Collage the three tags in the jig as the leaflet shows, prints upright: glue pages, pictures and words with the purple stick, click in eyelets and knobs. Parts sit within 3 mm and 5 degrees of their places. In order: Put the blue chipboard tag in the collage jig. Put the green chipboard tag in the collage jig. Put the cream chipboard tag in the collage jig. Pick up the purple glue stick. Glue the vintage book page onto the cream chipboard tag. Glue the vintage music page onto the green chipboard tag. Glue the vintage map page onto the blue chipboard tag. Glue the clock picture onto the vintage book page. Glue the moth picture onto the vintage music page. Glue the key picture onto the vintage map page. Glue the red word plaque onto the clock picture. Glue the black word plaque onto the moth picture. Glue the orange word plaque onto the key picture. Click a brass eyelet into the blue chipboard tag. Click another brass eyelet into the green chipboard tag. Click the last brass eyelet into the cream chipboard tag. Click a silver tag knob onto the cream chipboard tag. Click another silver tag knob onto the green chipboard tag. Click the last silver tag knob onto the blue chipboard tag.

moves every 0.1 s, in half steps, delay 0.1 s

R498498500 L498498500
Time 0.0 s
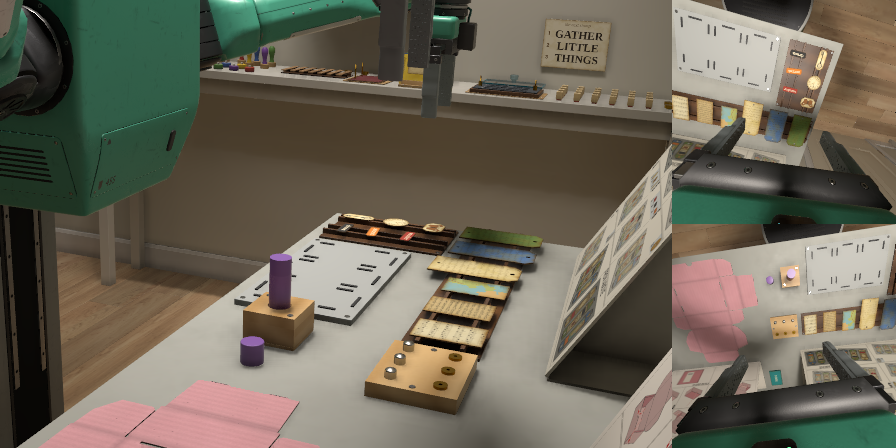C516 R518520450500600500528499596110e442480396 L538545552500600500528500596110e526504643

B495503498
B484509493
B471516488
B464520485
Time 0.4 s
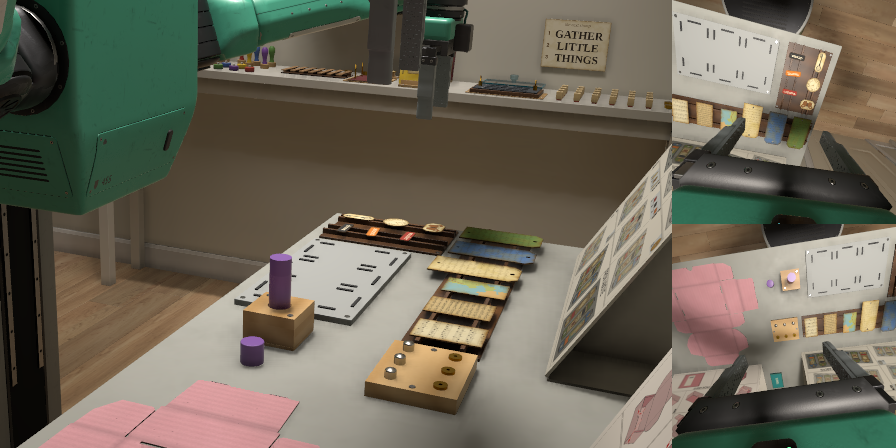C516 R514521451500600501530499595110e438480398 L536546553499600500530500595110e524504644

B466519486
B475513490
B489506496
hold
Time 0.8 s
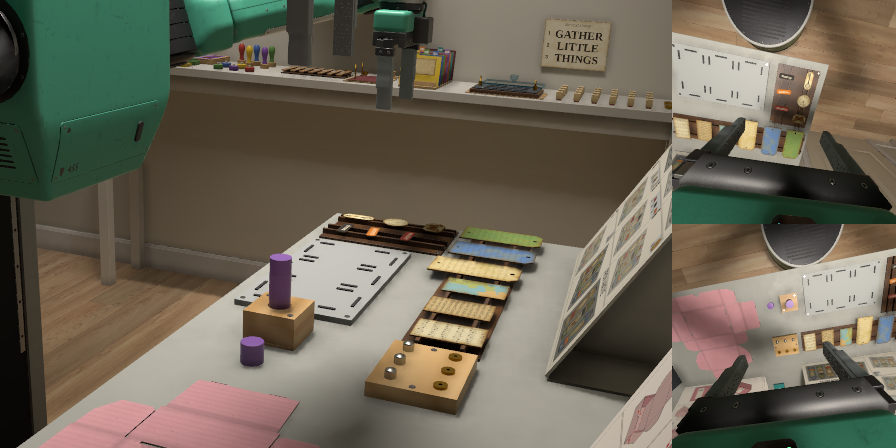C516 R498519460501600500533500594110e422480408 L524545561500600499533500594110e517504651

hold
hold
hold
hold
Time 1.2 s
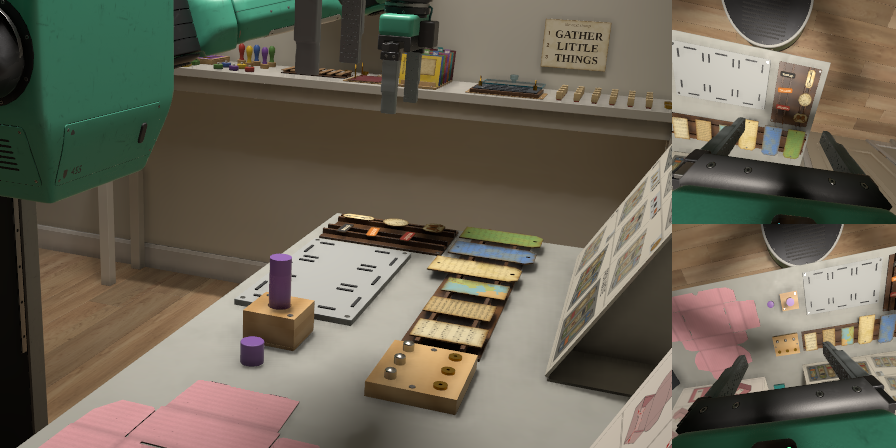C516 R500520459500600501533499594110e421481409 L525545559500600500533500594110e517504651

hold
hold
hold
hold
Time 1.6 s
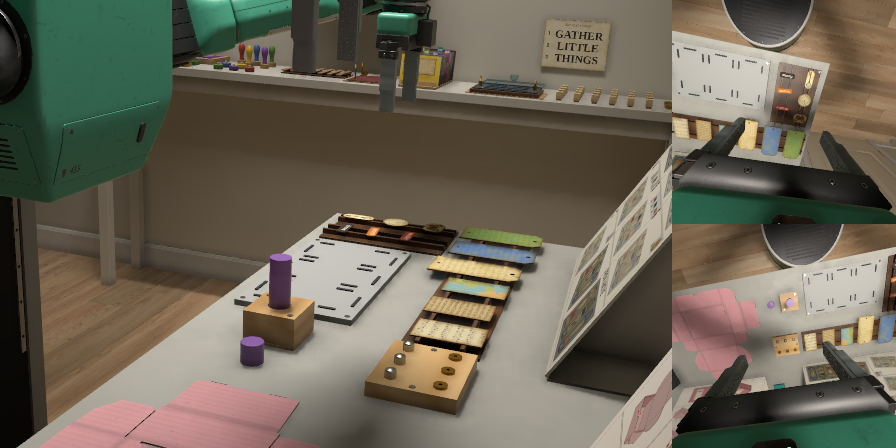C516 R500520459500600501533499594110e421480409 L525545560500600500533500594110e517504651

R490512501 L507508496
R485530498 L518522490500500500461
R478552496 L532538482
R472566496 L543548477
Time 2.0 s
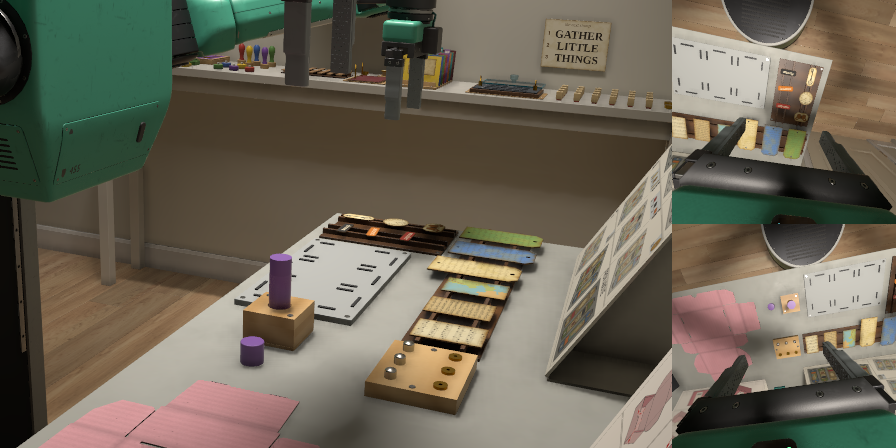C516 R498525459500600500533499594110e420482408 L528549558499600500533500594097e518505650

R465580496e478532477 L553558474
R459590496e476536476 L560566469
R457594496e476542476 L564570468
R459594496e479542479 L563570466
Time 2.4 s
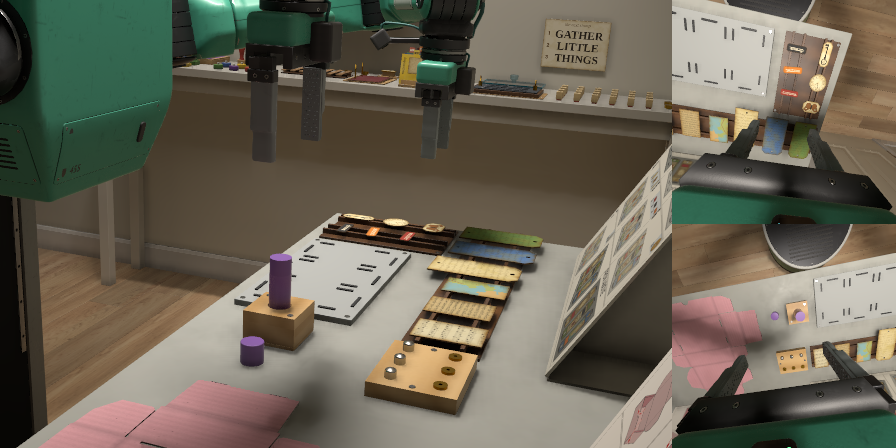C516 R490544457500600500533500594110e415489402 L541562552499600500533500594071e522511644

R463582496e482536482 L563570466
R468568499 L562568469
R475550499 L555562473
R484532501 L546550478
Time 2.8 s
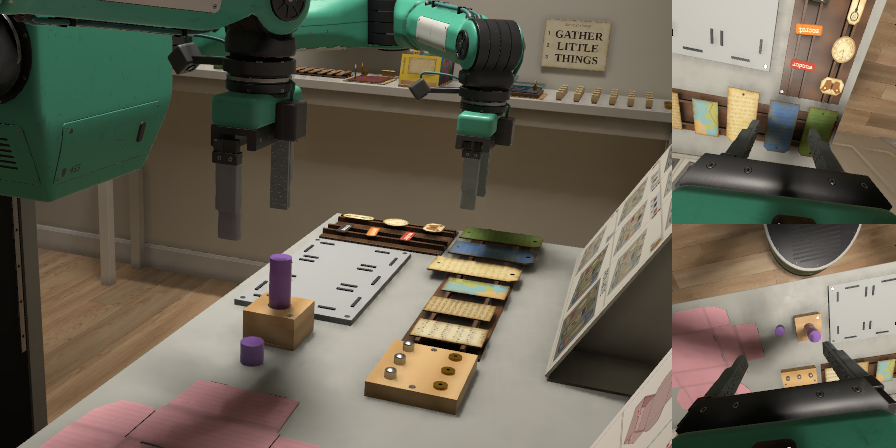C516 R483561456500600500533500594110e410498398 L555578545499600501533500594071e526518634

R490516501 L535536483499502496500
L522522489
L509510495
hold
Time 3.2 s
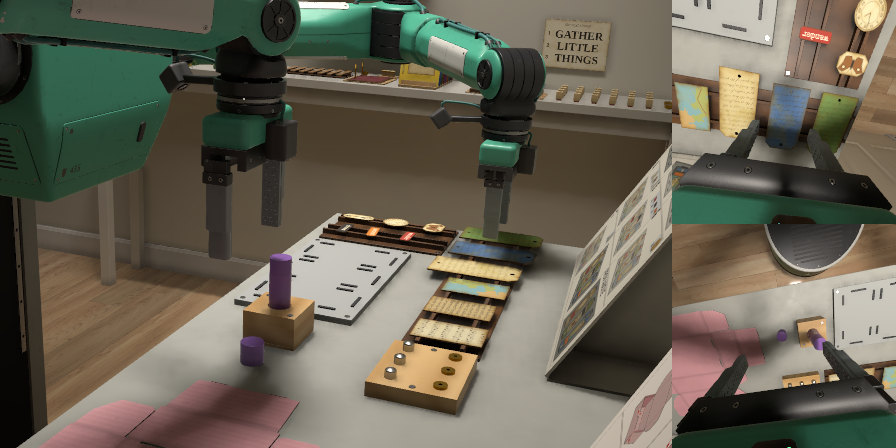C516 R482565456500600500533500594110e409500397 L561585541500600500534500594071e527523628

hold
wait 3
R499496502 L499496502
hold
hold
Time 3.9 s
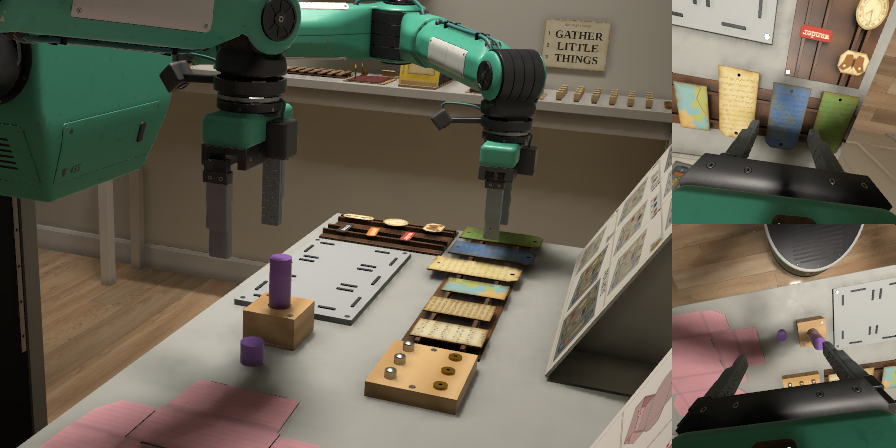C516 R482564456500600500533500594110e409500397 L562585542501600500534500594071e527523628

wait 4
L497508503e501498496
L495520506
L495528506
L497532505
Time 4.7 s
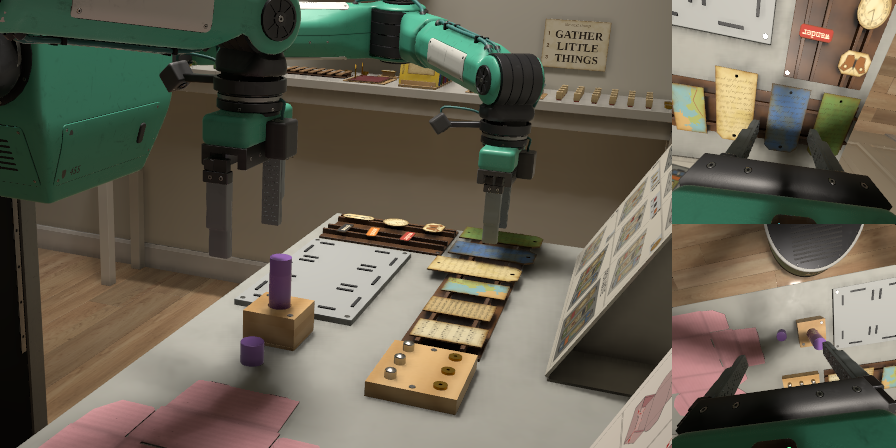C516 R482564456500600500533500594110e409500397 L561588542501600500534500594071e527524628

L499528502
L499518502
L498508501
L498502501
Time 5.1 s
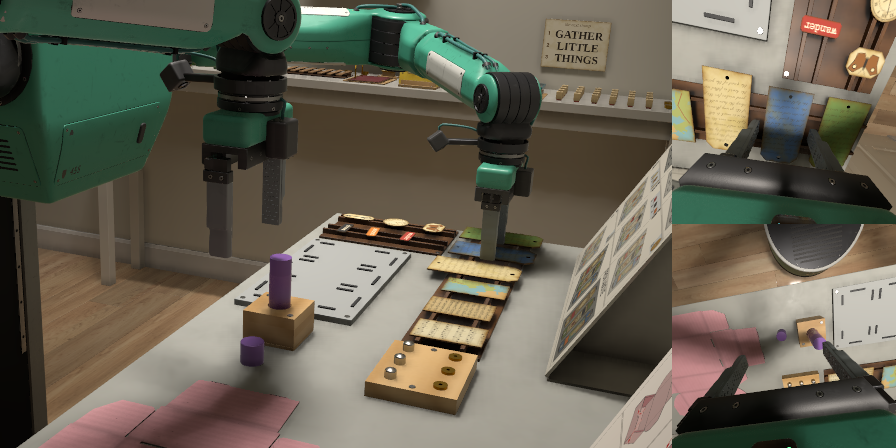C516 R482564456500600500533500594110e409500397 L561593542500600500534500594071e527526628

hold
L499498502498500501480
hold
hold
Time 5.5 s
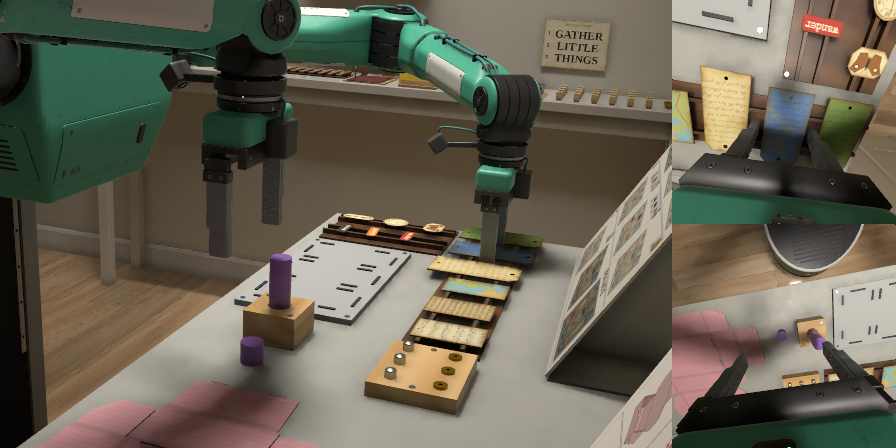C516 R482564456500600500533500594110e409500397 L561594543500600500534500594059e527527629

hold
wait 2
L494482500500500500490
L486468496
L467470481
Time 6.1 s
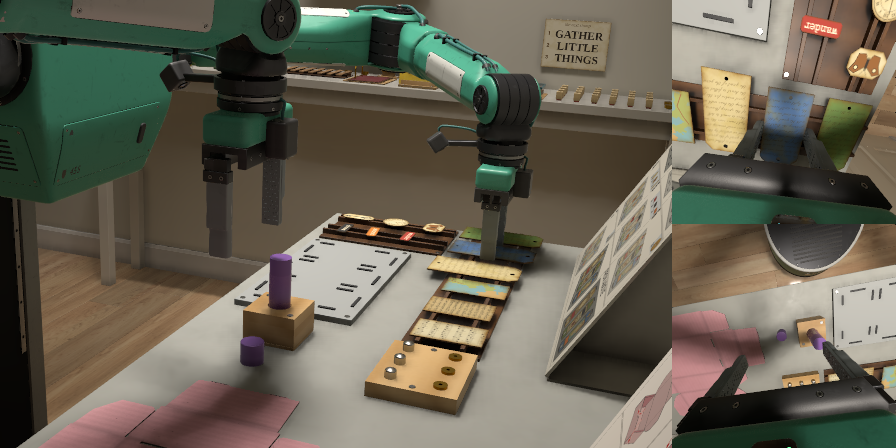C516 R482564456500600500533500594110e409500397 L561593542500600500534500594059e527526629

L445480462
L424488450e506492465
L414494444e506494458
L411498441e506494450
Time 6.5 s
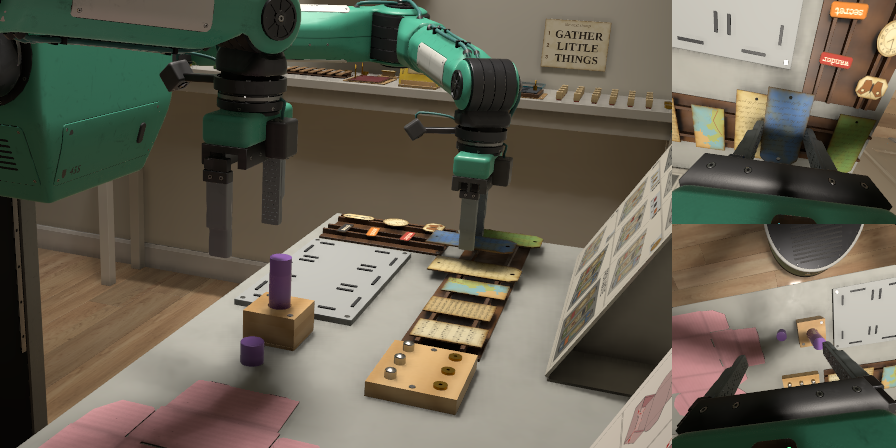C516 R482564456500600500533500594110e409500397 L550588535500600500534500594059e528524625

Re505500503 L409500440
L411498439
L409496440
L409500442
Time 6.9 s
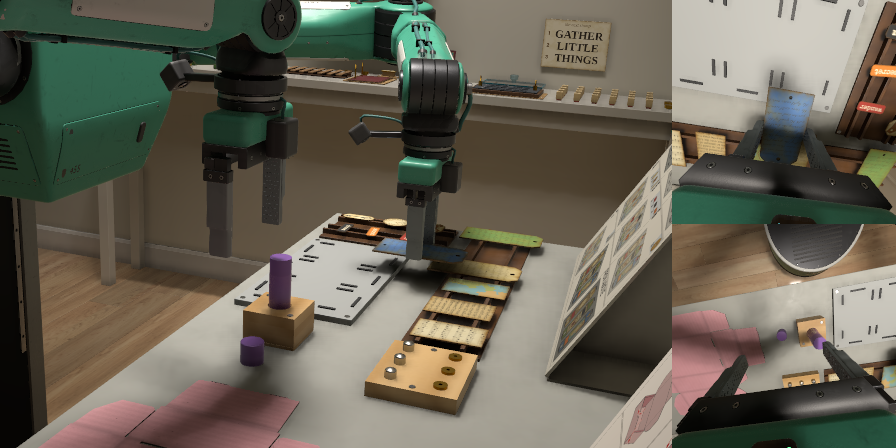C516 R482564456500600500533500594110e409500397 L528588519501600500534500594059e529522610

R499498502 L409498442501500502500
L411498441
L414498443
L422504448
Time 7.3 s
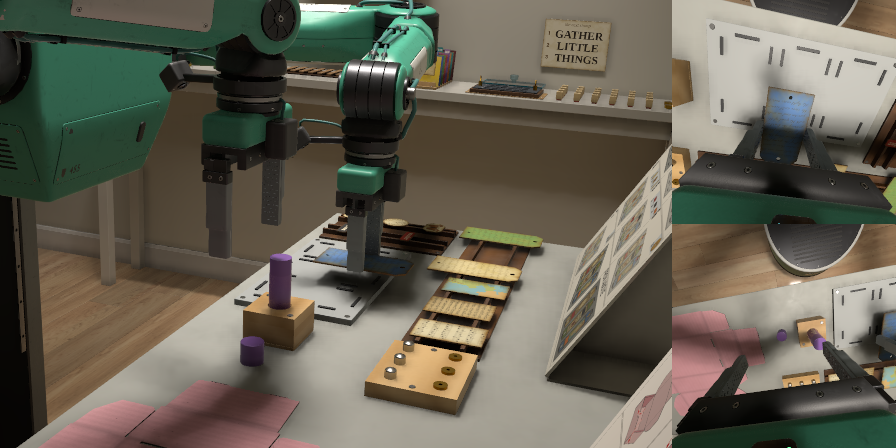C516 R482564456500600500533500594110e409500397 L509588506500600501534500594059e528524594

L435510459e488506441
L455518474e492508459
L474518485
L488512495
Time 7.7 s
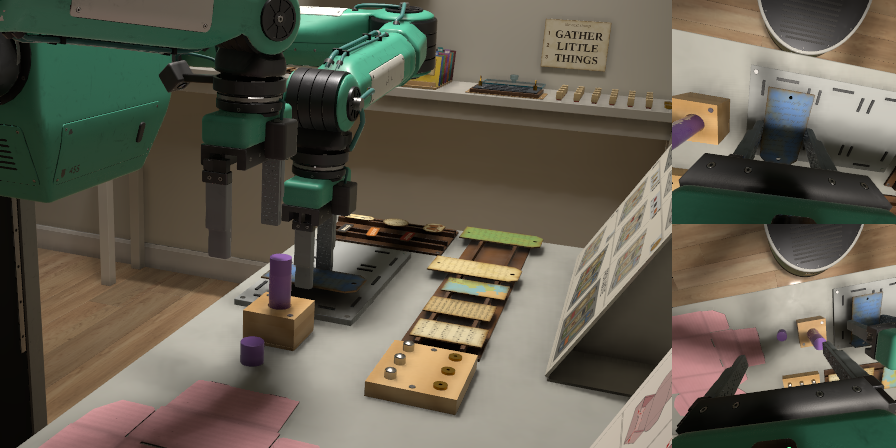C516 R482564456500600500533500594110e409499397 L497591498500600501534499594059e526525585

L496504501
hold
hold
hold
hold
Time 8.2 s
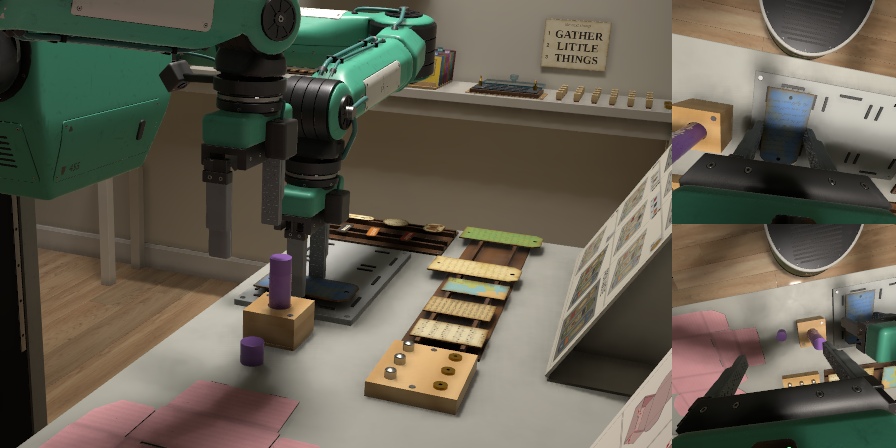C516 R482564456500600500533500594110e409499397 L496592497500600500534500594059e526526584

hold
L499502502
L497506505
L497508505
L499506502
L501504502
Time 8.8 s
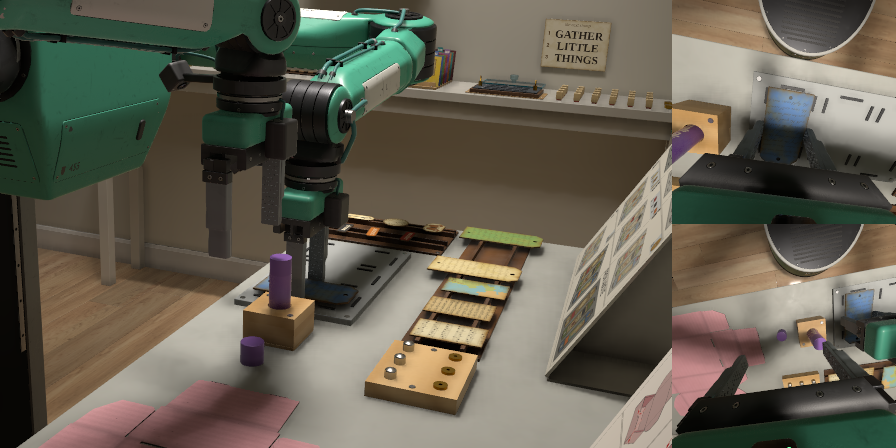C516 R482564456500600500533500594110e409499397 L496594497500600500534500594059e526527584

L499502502
L499500502
L499500502500500500510
L499500502500500500508
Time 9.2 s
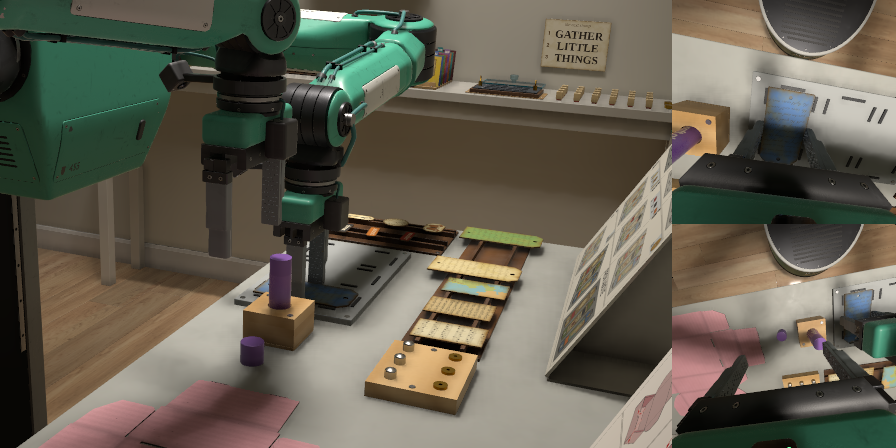C516 R482564456500600500533500594110e409499397 L496594497500600500534500594063e526527584

hold
hold
hold
hold
L501482502
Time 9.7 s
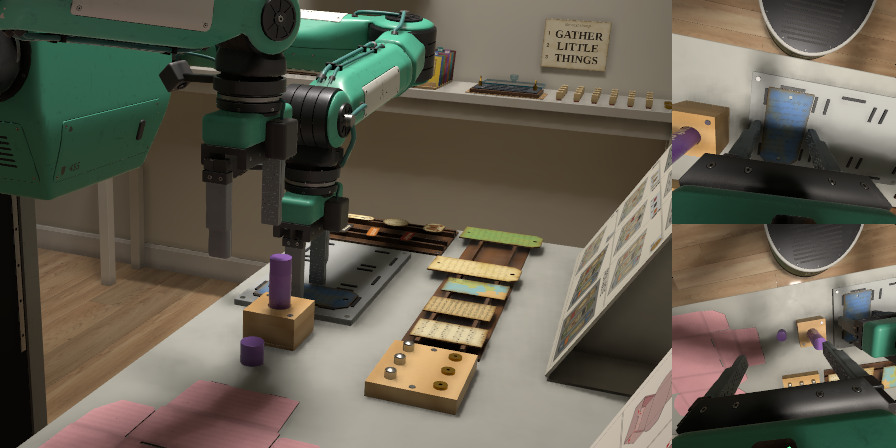C516 R482564456500600500533500594110e409499397 L496595497500600500534500594067e526527584

L504470507500500500504
L520468523
L539474540
L560484555
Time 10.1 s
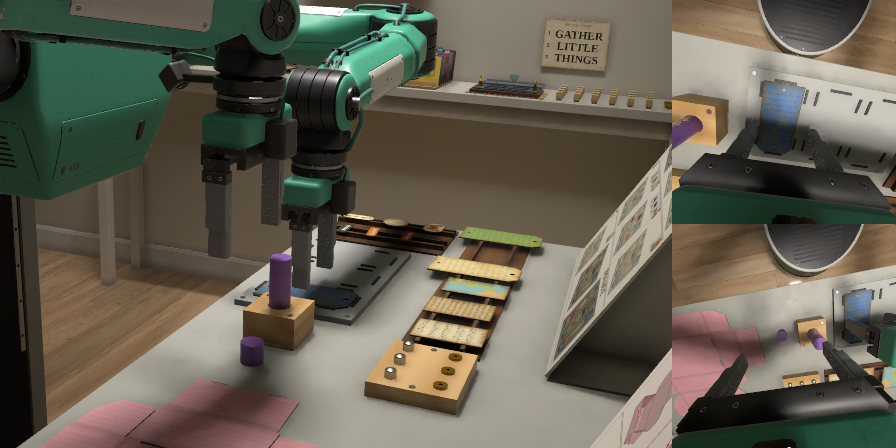C516 R482564456500600500533500594110e410499397 L500589502500600500534500594071e527524590

Re501500502 L572494564e511494576
L573498568e508492581
L573498568
L575498569
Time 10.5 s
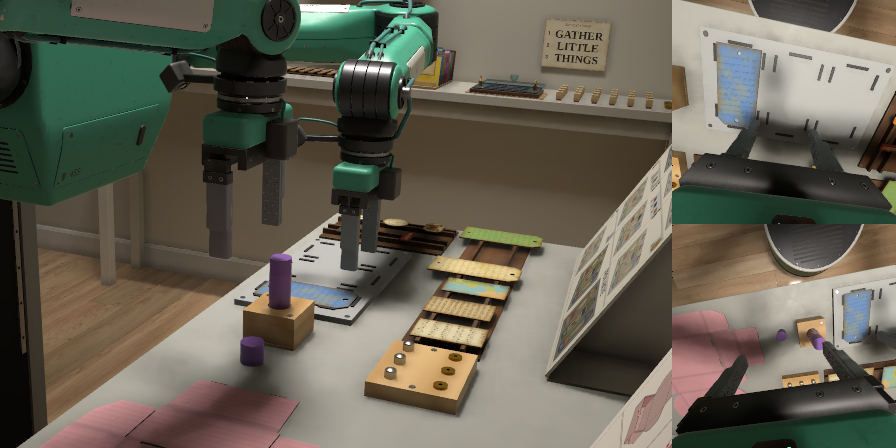C516 R482565456500600500533500594110e409500397 L514588514500600500534500594071e529523603

L575498569
L575500569
L575498567e494494562
L575498567
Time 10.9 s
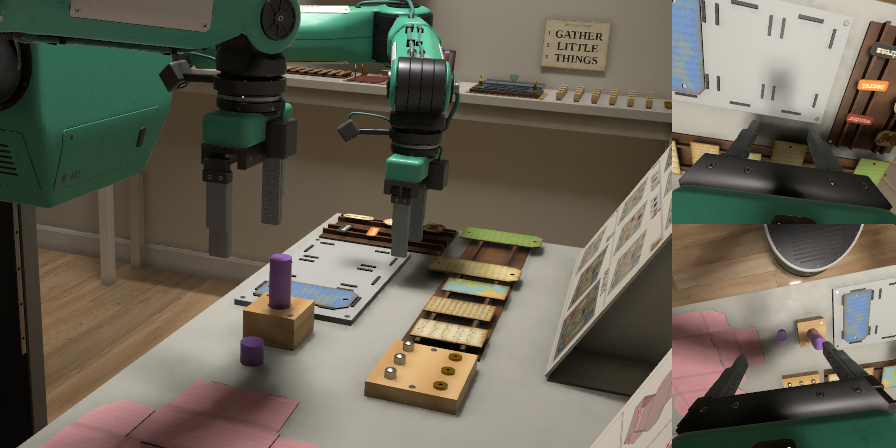C516 R482564456500600500533500594110e409500397 L531588529499600500534500594071e528524620

L575498567
L575502569
L575498567
L573498568e489498541
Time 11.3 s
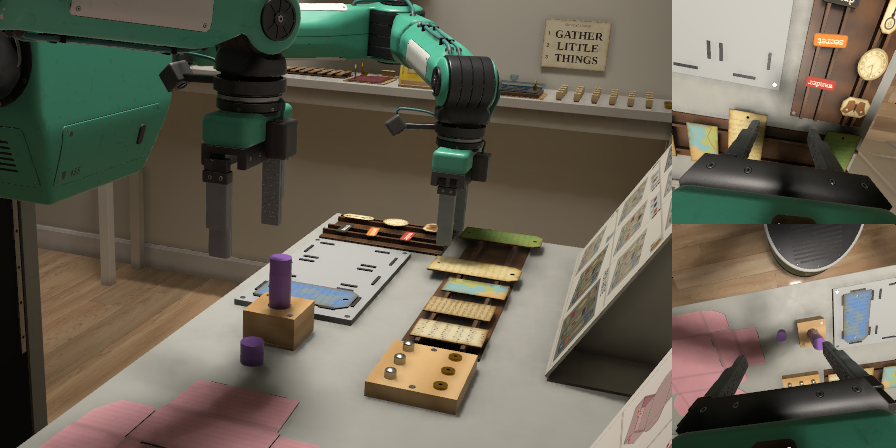C516 R482564456500600500533500594110e409499397 L550588545499600500534500594071e526524635

L572498566
L564498558
L552500547
L538498535499502498500
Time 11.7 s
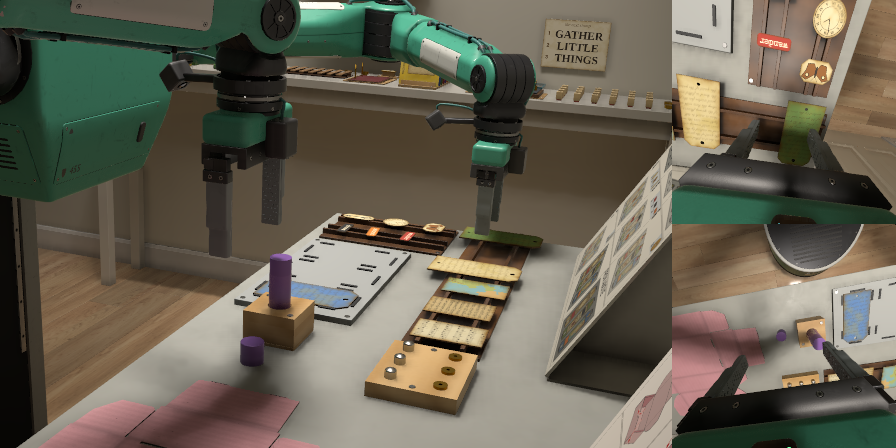C516 R482564456500600500533500594110e409499397 L564588558499600500534500594071e524524642

L526498523
L512498513
hold
hold
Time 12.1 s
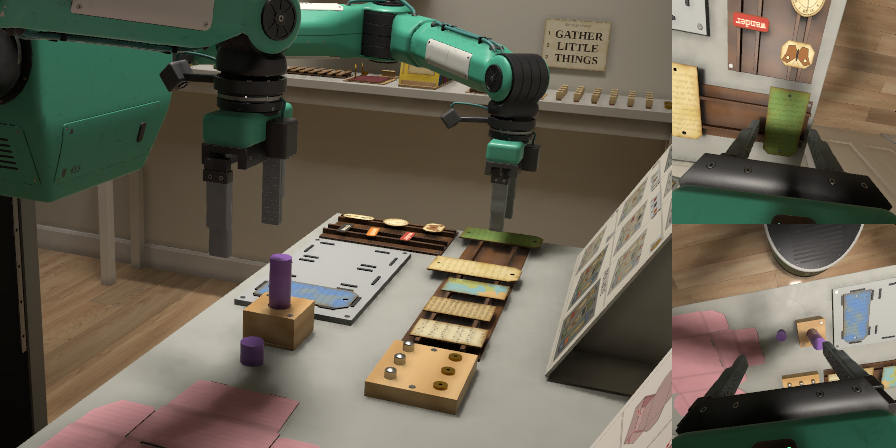C516 R482564456500600500533500594110e409499397 L567588562500600500535500594071e523524643

hold
hold
hold
L498498499
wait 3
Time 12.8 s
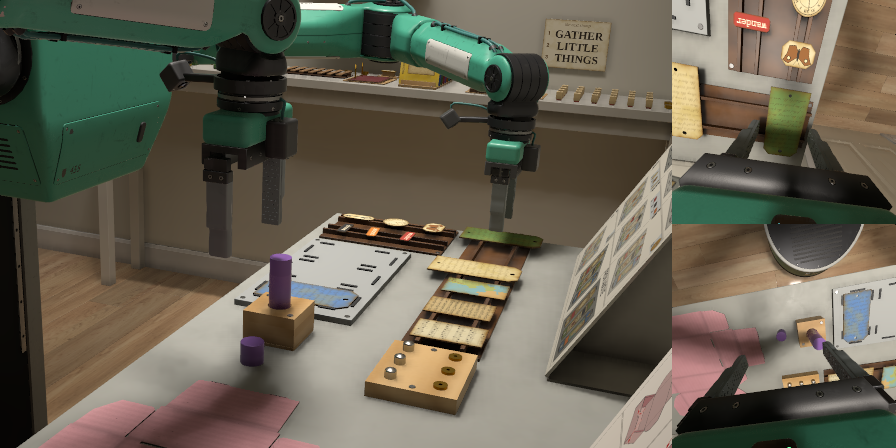C516 R482564456500600500533500594110e409499397 L567588561500600500535500594071e523524643

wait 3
L501510502
L502524501500498500500
L502526501
L501522502
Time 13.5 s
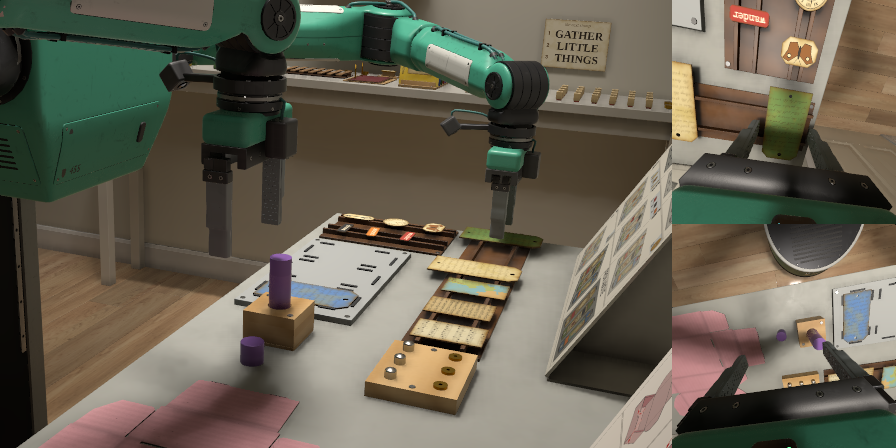C516 R482564456500600500533500594110e409499397 L568592561500600500534500594071e523526642

L498512501
Le503494495
hold
hold
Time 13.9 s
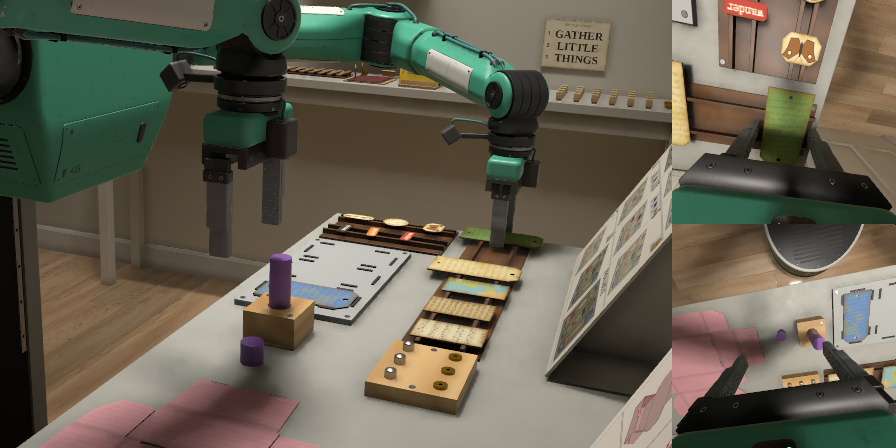C516 R482564456500600500533500594110e409499397 L568594561500600500534500594071e523526642

hold
L498498501500500500480
hold
hold
hold
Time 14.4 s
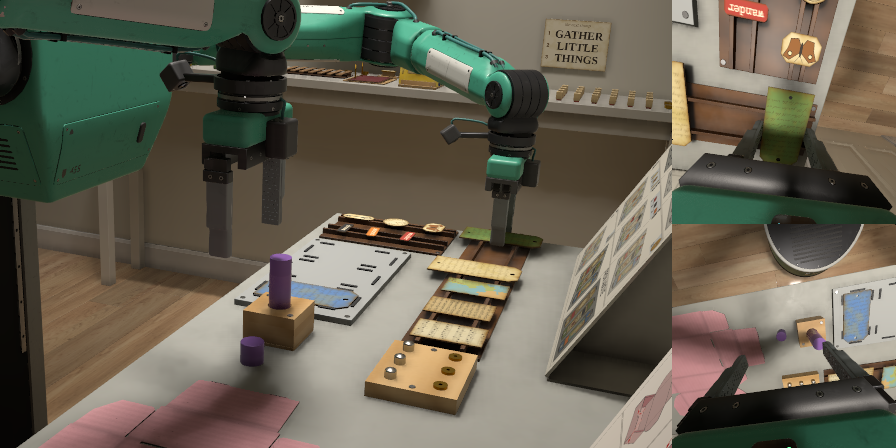C516 R482564456500600500533500594110e409499397 L568594561500600500534500594059e523526642

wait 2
L496484499
L488468495
L465468481
L443478465
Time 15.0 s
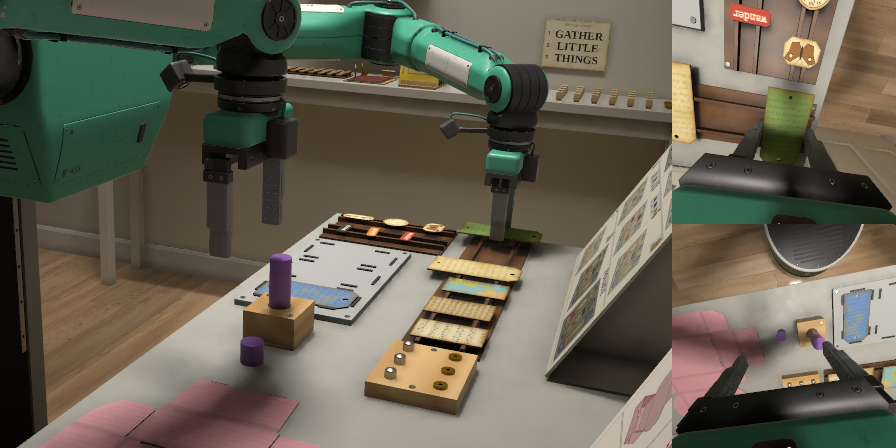C516 R482564456500600500533500594110e409499397 L566590560500600500534500594059e523524642

L425490452
L414496444
L411498441e511494461
L409498440
